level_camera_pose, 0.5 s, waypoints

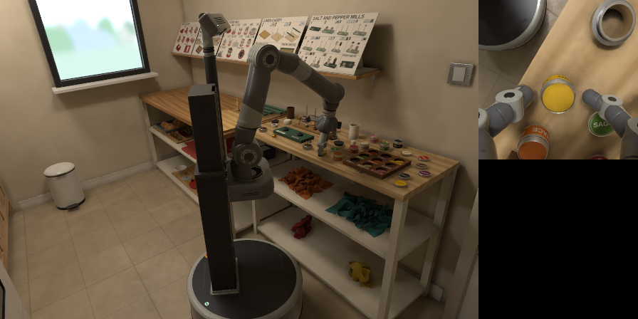R 362 636 1433, -11 99 9, 44 -3 90, 59, tips 0 -42 176, 30 125 157, 0 40 178, -30 125 157. Base. Camera 675, -3 42 91, 100 8 0
R591659608489599509544497590059t500500500i500500500m500500500r500500500 B500500500

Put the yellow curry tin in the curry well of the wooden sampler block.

R591659608489599509544497590043t500505499m500493499
